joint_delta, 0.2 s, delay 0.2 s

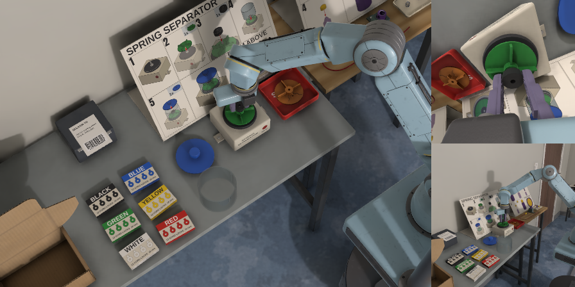R joints -8 40 32 88 -42 69 -136, 553 268 887, 0 1 -100, 28 96 1, 26. Torso joints 411. Camera -222 815 2521, 39 -23 -89, -57 -82 -4

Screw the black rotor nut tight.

R425475390510590472961490
